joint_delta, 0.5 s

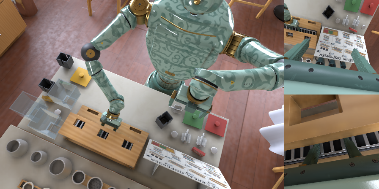R joints 79 32 -120 87 26 -56 -57, 587 -202 28, 71 -1 -70, -1 -100 0, 59. L joints 138 25 -107 90 162 -112 96, 462 112 468, 0 0 -100, 0 100 0, 110. Torso joints 328. Base. Camera 792 16 1153, -42 -10 -90, -38 92 7

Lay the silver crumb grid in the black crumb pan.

R499499500499501500501515 L500500500499500500500500 B500500500
